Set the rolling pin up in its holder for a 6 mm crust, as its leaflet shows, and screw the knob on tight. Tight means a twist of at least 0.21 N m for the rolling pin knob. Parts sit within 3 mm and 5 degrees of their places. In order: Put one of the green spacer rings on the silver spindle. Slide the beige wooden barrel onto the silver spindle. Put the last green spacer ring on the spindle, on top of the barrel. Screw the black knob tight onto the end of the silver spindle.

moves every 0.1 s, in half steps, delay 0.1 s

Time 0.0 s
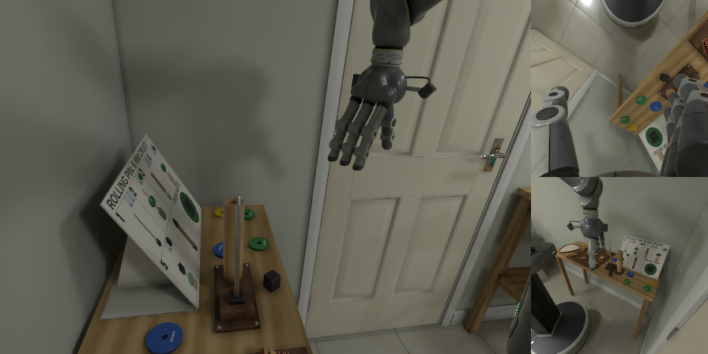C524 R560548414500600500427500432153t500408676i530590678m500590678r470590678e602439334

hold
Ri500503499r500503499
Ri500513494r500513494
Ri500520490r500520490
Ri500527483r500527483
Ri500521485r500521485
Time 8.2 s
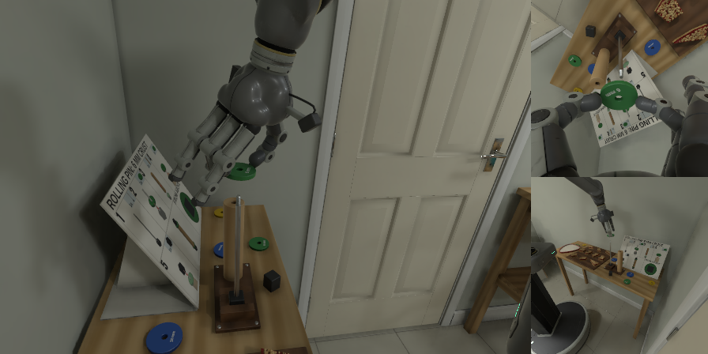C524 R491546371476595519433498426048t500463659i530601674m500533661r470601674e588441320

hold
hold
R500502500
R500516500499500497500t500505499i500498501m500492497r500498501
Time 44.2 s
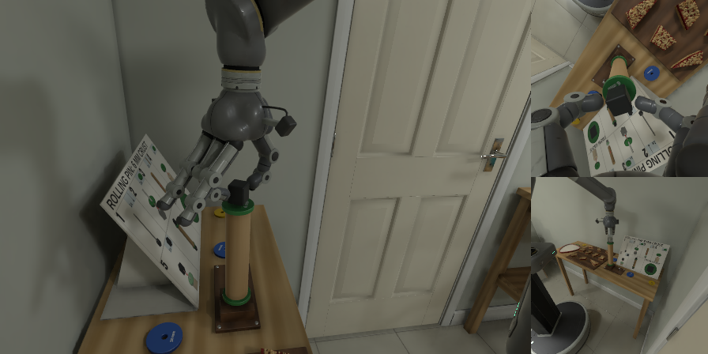C524 R491558371499600500438500421044t500465658i530625657m500532660r470622659e570449326

R500500500500464500500m500488500
R498500499500484500500t500507500m500493500r500503497
R500500500t500499498i500498502m500496497r500502498
Rt500504495i500493506m500487492r500499501
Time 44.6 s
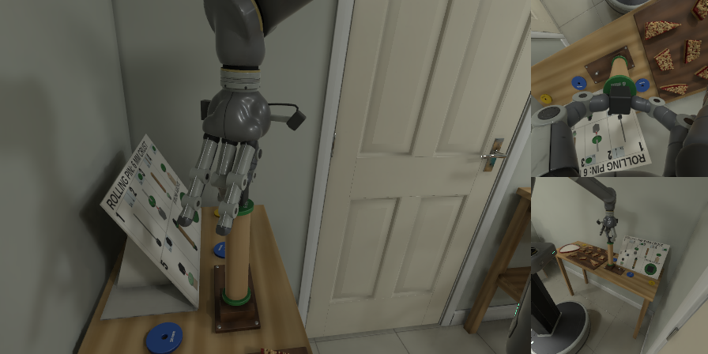C524 R491557371500600500470500405026t500475659i530625657m500525661r470621660e570449327

Rt500509493i500493506m500480488r500495504
Rt500510494i500492506m500482490r500493505
R500498500500504500500t500513495i500492506m500480491r500492506
R502498501500518500500i500492506r500492506
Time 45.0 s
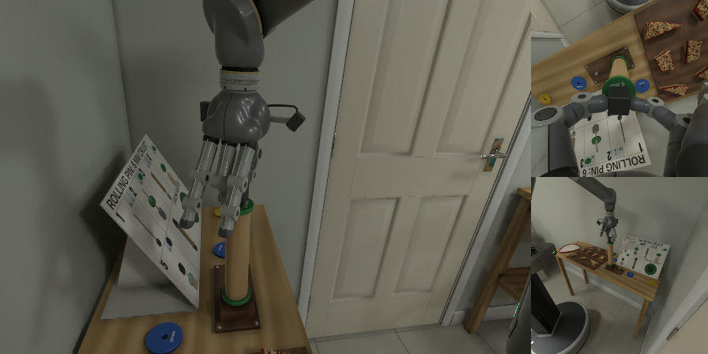C524 R491558371500600500470500405024t500475656i530618663m500522659r470616665e570449327

R500498500499536502500i500492505r500492505
R500500500500564500500i500492505m500480490r500495503
R502500501500590500500i500492505
R501500498500600500500i500492505r500495502e488504474
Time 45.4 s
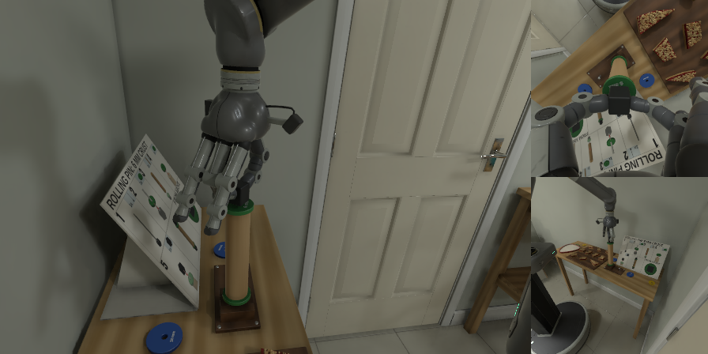C524 R491558371500600500443500418024t500475657i530607670m500522659r470606671e570449326

R500500500500602500500i500493504r500495503
R500500500500604500500r500494503
R502500501500606500500r500494503
R500500500500606500500i500498501r500496502e485510472
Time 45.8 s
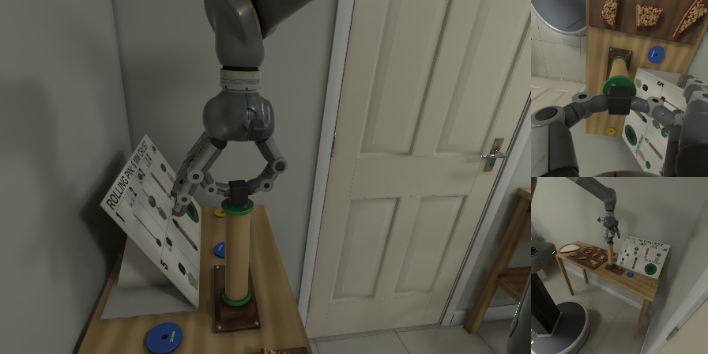C524 R491558371500600500401500483024t500475657i530599675m500522659r470601673e567450321

R501500498500606500500r500496501
R501500498500606500500
R500500500500606500500e481514467
R500500500500606500500
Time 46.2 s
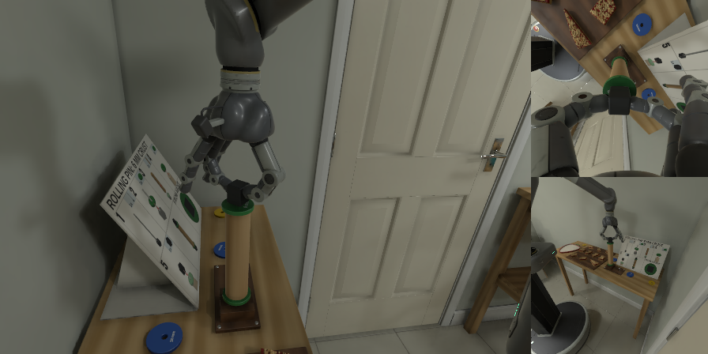C524 R491558371500600500421500562024t500475657i530598675m500522659r470595676e564452315

R498500499500606500500
R500500500500606500500e475524461
R502500501500608500500
R500500500500606500500
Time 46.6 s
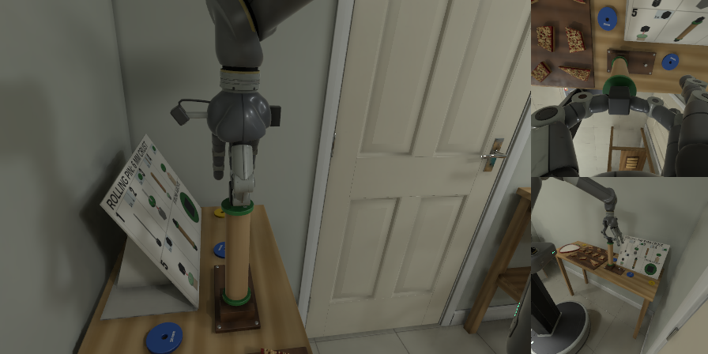C524 R491558371500600500493500600024t500475657i530598676m500522659r470595676e559457306

R500500500500606500500e472536459
R500498500500606500500
R500498500500606500500
R500500500500606500500e464550459
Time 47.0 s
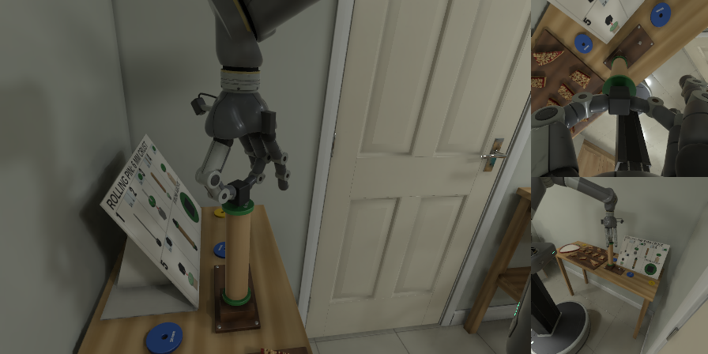C524 R491558371500600500569500572024t500475657i530598676m500522659r470595675e552465297

R500500500500606500500
R500500500500606500500
R500498500500604500500t500511495i500499500m500482491r500499501
R502498501500578500500t500504498m500492497
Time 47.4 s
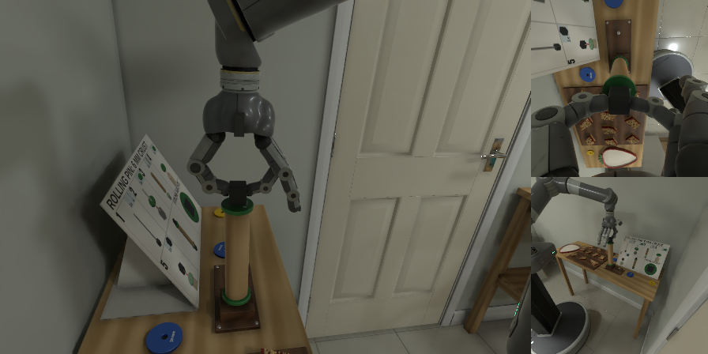C524 R491558371500600500600500497024t500475657i530598676m500522659r470595675e545477289

R502500501500544500500t500499500i500501500m500500501r500500499
R502500501500518500500t500498500i500501500m500501500r500500499
Rt500497500m500503500
R500500500500486500500t500496500m500503499r500501500
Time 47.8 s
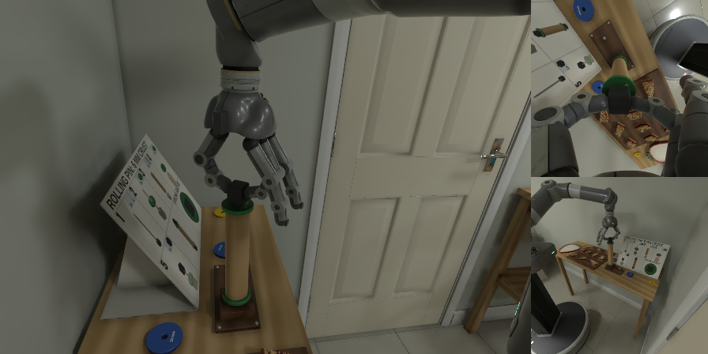C524 R491558371500600500590500457027t500473658i530598675m500524660r470594675e541483286

R500500500500468500500t500491501i500511494m500509499r500510495
R502500501500440500500t500493500i500519488m500508500r500520489
R500500500500412500500t500496500i500519487m500505500
R500498500500398500500i500515489r500517489e531448529
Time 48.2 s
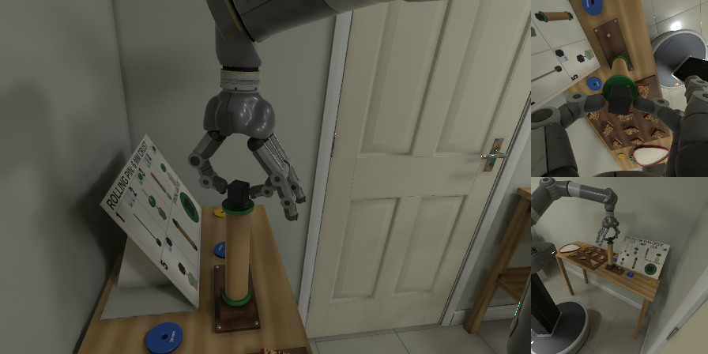C524 R491558371500600500598500482041t500467658i530608670m500531660r470604671e543479288

R500498500500394500500i500509492r500512491
R500498500500394500500i500506495
R500498500500396500500r500504496
R502500501500396500500i500502498r500502498
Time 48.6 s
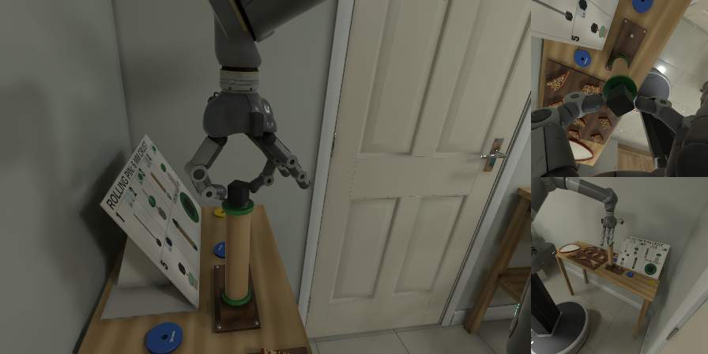C524 R491558371500600500580500559044t500465658i530622659m500532660r470622659e551467296

R502500501500396500500e529464537
R500498500500396500500
R500498500500396500500r500501500
R502498501499396502500
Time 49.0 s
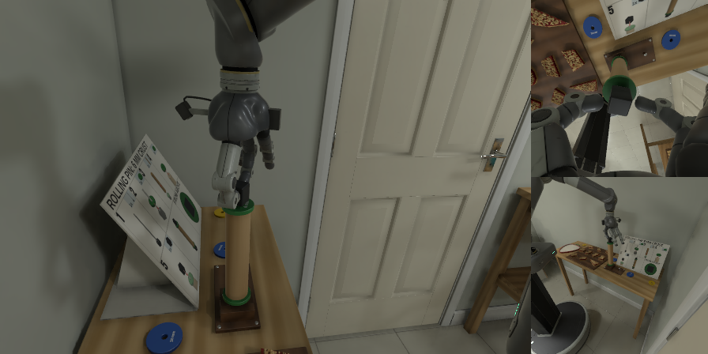C524 R491558371500600500511500599044t500465658i530624657m500532660r470624657e557458305

R502500501499396502500e522480533
R500500500500398500500
R499500497501396498500
R500498500500396500500
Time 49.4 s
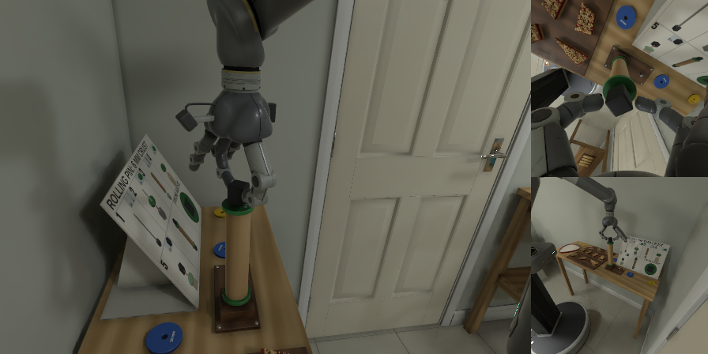C524 R491558371500600500435500576044t500465658i530624657m500532660r470625657e563454313

R502498501500396500500
R502500501500396500500e513492525
R500502500500396500500
R500500500500396500500
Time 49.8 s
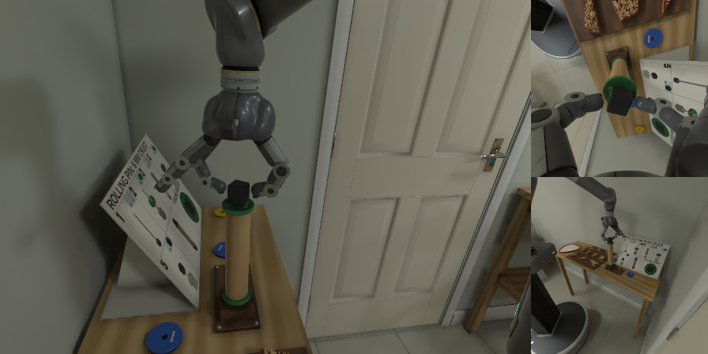C524 R491558371500600500400500504044t500465658i530624657m500532660r470625657e566451320

R502498501500396500500
R502500501500396500500e507496519
R500500500500398500500t500504500m500498500
R498500499500424500500t500512500m500490500
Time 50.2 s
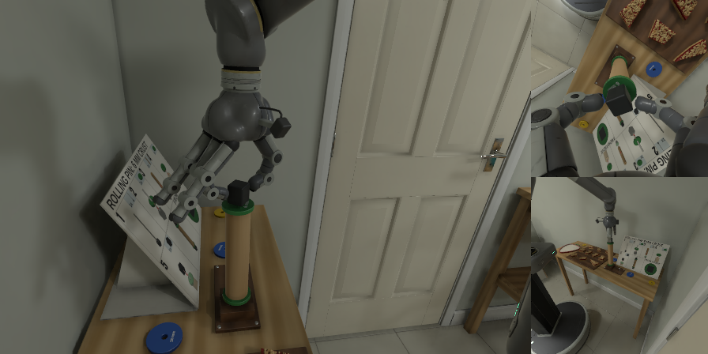C524 R491558371500600500429500430044t500465658i530624657m500532660r470625657e569449325

R499500502500458500500t500513500m500488500
R500500500500482500500t500511500m500488500
Rt500498499i500499501m500499499
Rt500502497i500495504m500491494r500496503
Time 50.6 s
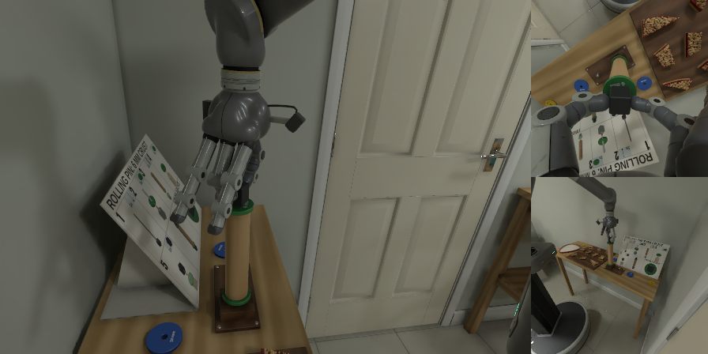C524 R491558371500600500462500408026t500475658i530624657m500524661r470625657e570449327

Rt500507494i500493506m500483489r500492506
Rt500510494i500492506m500483490r500493506
Rt500513494i500492506m500481491r500492506
R500498500500512500500i500492506r500492506
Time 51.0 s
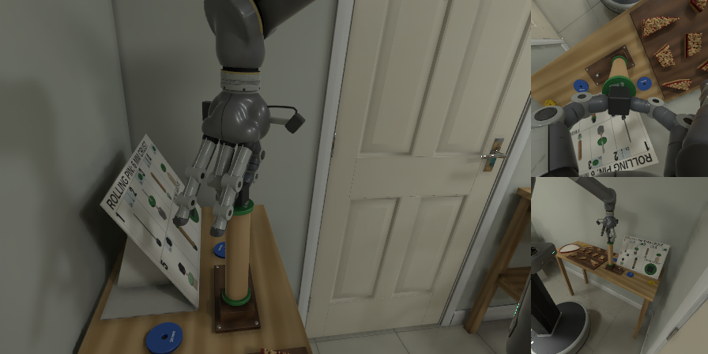C524 R491558371500600500462500408024t500475656i530618662m500522658r470618662e570449327

R502498501500530500500i500492505r500492506
R500500500500560500500i500492505m500480491r500492505
R500500500500588500500i500492505r500492505
R500500500500598500500i500492505e487506475
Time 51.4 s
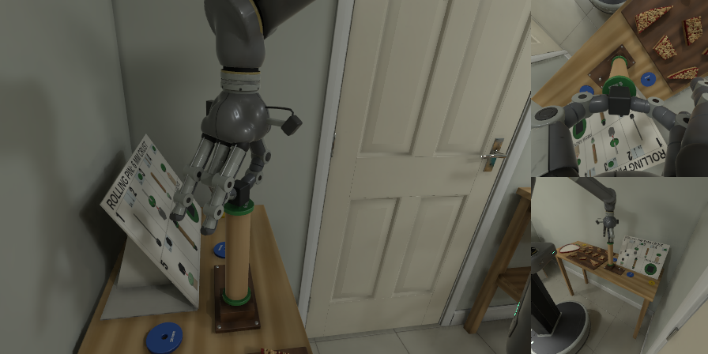C524 R491558371500600500439500421024t500475657i530608669m500522659r470609669e570449326

R502500501500602500500i500492504r500494503
R501500498500604500500i500491504
R500500500500604500500r500495502
R500500500500606500500r500495502e483510471
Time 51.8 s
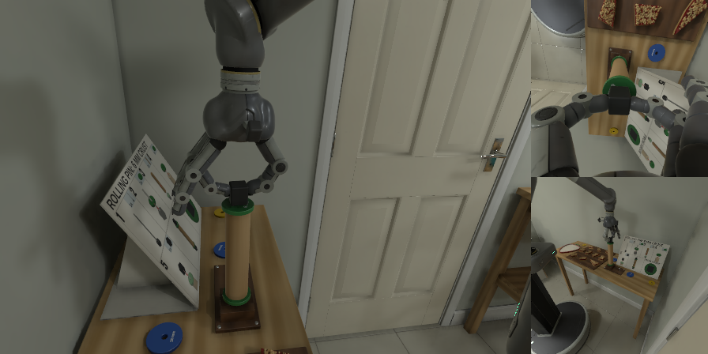C524 R491558371500600500401500487024t500475657i530598674m500522659r470601674e567450321

R500500500500608500500
R501500498500608500500r500496502
R500500500500606500500e481516467
R500500500500606500500
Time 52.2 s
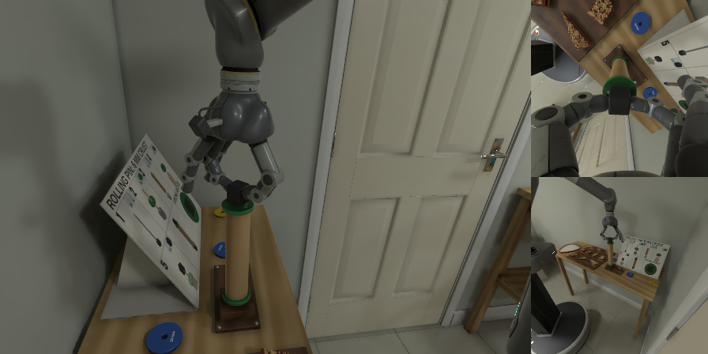C524 R491558371500600500424500565024t500475657i530595676m500522659r470596676e564453315

R501500498500606500500
R500500500500606500500e477524462
R500500500500606500500
R498500499500606500500
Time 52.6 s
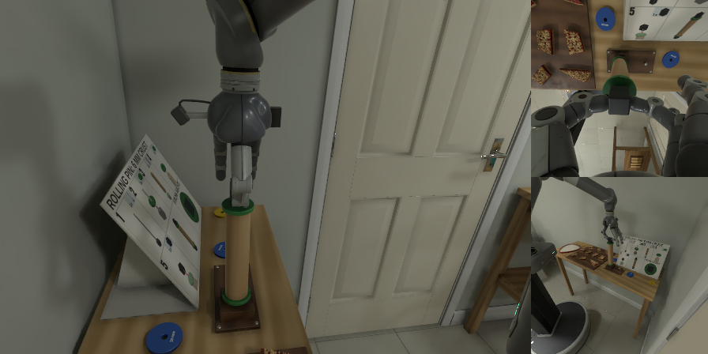C524 R491558371500600500497500600024t500475657i530595676m500522659r470594677e559457306

R500500500499606502500e470536458
R502500501499606502500
R500500500500606500500
R500500500500606500500
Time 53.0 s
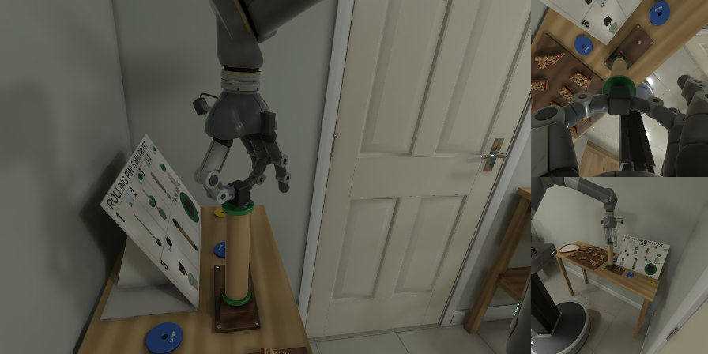C524 R491558371500600500572500569024t500475657i530595676m500522659r470594677e552465297

R500500500500606500500t500512495m500481491
R500498500500584500500t500506497m500490496
R500498500500550500500t500499500m500499500
R502500501500524500500t500498500m500501500
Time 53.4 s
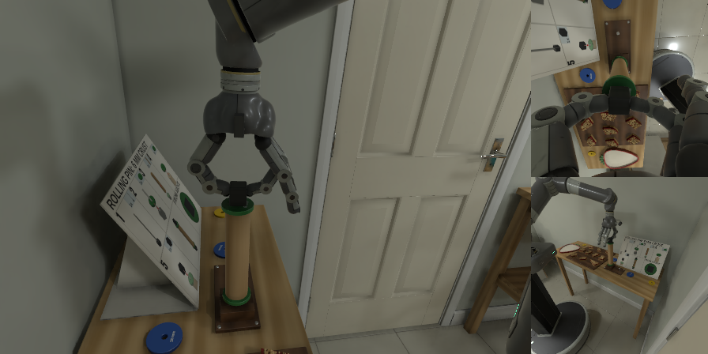C524 R491558371500600500600500496025t500475657i530595676m500522659r470594677e545476289

Rt500497500m500502500
R500500500500490500500t500497500m500503500e499498502
R500500500500472500500t500492501i500510495m500508500r500510495e505490508
R500500500500446500500t500493500i500520489m500508500r500519490
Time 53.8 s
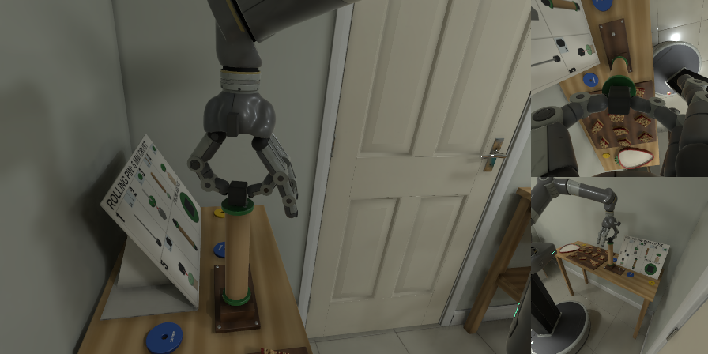C524 R491558371500600500600500492030t500472657i530595676m500525660r470594677e545477289

R502500501500416500500t500495500r500520489
R502498501500400500500i500515490r500516489
R502498501500396500500i500511491r500512491
R500498500500396500500i500509493r500509492
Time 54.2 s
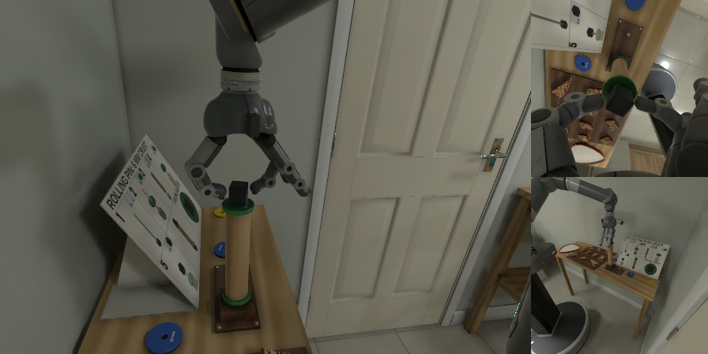C524 R491558371500600500587500549044t500466657i530615665m500533660r470615665e550468294

R500500500500396500500i500506495r500505496e526464537
R500500500500396500500r500504497
R500500500500396500500
R500498500500396500500
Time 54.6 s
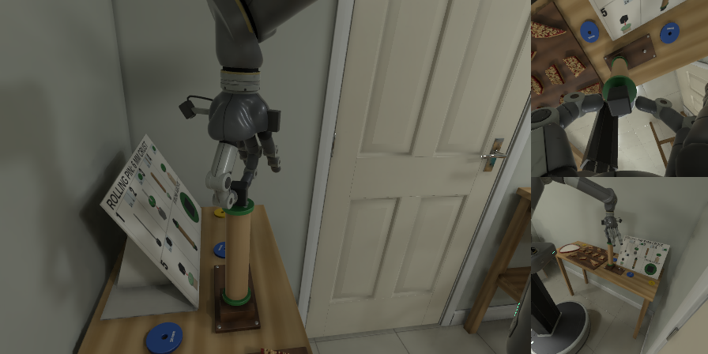C524 R491558371500600500523500597045t500465657i530624657m500533660r470624658e557459304

R500498500500396500500i500501500r500501498e523478535
R500498500500398500500
R501500498500398500500r500504497
R502500501500396500500
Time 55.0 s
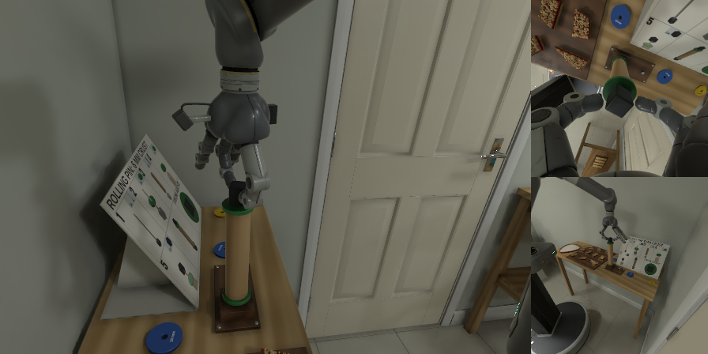C524 R490558371500600500445500584045t500465658i530625657m500533660r470621660e562454312

R502498501500396500500r500504497e514490527
R500498500500396500500r500501499
R501500498500396500500
R502500501500398500500
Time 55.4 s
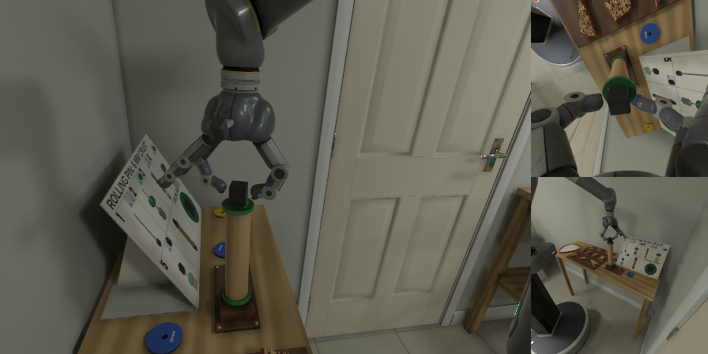C524 R491558371500600500401500517045t500465658i530625657m500533660r470626656e566451319

R501500503500398500500r500502498
R500500500501396498500e506498518
R500500500500396500500
R500500500500398500500
